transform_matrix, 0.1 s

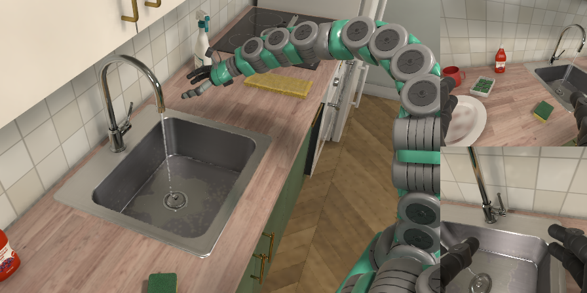R 792 -183 1117, 73 46 -50, 53 -85 1, 80, tips 0 -49 145, 12 47 147, -12 48 147. L 221 507 1252, 94 -17 -29, -14 -99 9, 126, tips 0 75 145, 12 -74 147, -12 -74 147. Camera 30 541 1754, 51 -57 -64, -75 -66 0
right matrix: 0.424 0.532 0.733 0.792 0.273 -0.847 0.456 -0.183 0.863 0.007 -0.505 1.117; gripper: 0.080; thumb: 0.000 -0.049 0.145; index: 0.012 0.047 0.147; middle: -0.012 0.048 0.147
left matrix: 0.305 -0.144 0.941 0.221 0.047 -0.985 -0.166 0.507 0.951 0.094 -0.294 1.252; gripper: 0.126; thumb: 0.000 0.075 0.145; index: 0.012 -0.074 0.147; middle: -0.012 -0.074 0.147

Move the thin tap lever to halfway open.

right matrix: 0.438 0.532 0.724 0.788 0.275 -0.847 0.456 -0.188 0.856 -0.001 -0.517 1.119
left matrix: 0.305 -0.143 0.942 0.221 0.047 -0.985 -0.165 0.508 0.951 0.094 -0.294 1.252
